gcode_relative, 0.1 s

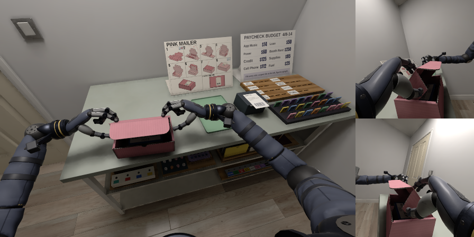R 514 -66 936, -6 84 -53, 42 51 76, 57, tips 15 11 124, 24 83 125, 6 83 125, -10 40 66, -21 39 59. L 524 151 935, -13 -84 -53, -37 54 -76, 53, tips 15 -14 125, 24 -83 126, 6 -82 125, -10 -40 65, -21 -39 59. Base. Head -12 45. Camera 130 -16 1330, 70 -14 -70, -20 -98 0

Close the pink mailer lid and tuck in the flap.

T1 G91 G1 X-0.6 Y0.6 Z0.5 A-1.1 B3.6 C-0.7 S55.9
T2 G91 G1 X-0.9 Y0.1 Z1.1 A1.3 B4.0 C0.7 S49.9
T2 M100 (thumb) -0.5 11.6 1.0
T2 M100 (index) 0.8 -4.4 1.0
T2 M100 (middle) 0.0 -5.5 1.0
T2 M100 (ring) 0.0 0.0 2.9
T2 M100 (little) -0.4 0.0 2.8
